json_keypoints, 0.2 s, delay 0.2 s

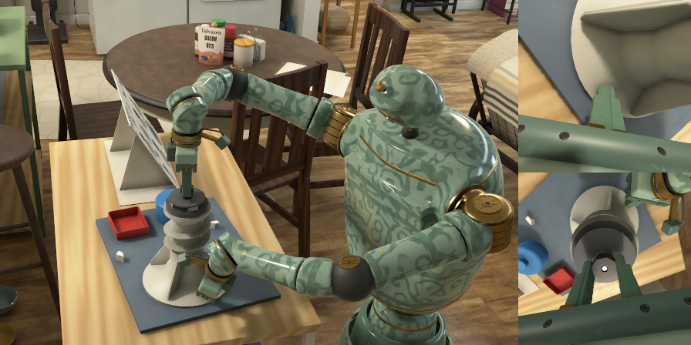R 543 -254 287, 0 0 -100, 47 88 0, 29. L 540 -154 38, 0 -45 -90, -74 -61 30, 0. Base. Camera 1144 952 1126, -48 -72 -51, -85 53 5
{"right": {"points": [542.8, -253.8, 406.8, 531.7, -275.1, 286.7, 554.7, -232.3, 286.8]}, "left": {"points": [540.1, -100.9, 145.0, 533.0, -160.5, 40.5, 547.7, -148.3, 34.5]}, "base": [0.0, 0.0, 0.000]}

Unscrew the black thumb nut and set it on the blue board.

{"right": {"points": [543.6, -254.4, 406.1, 552.1, -271.6, 286.0, 535.3, -236.4, 286.1]}, "left": {"points": [540.2, -101.8, 139.5, 532.8, -161.1, 35.0, 547.5, -148.9, 29.0]}, "base": [0.1, 0.0, 0.000]}
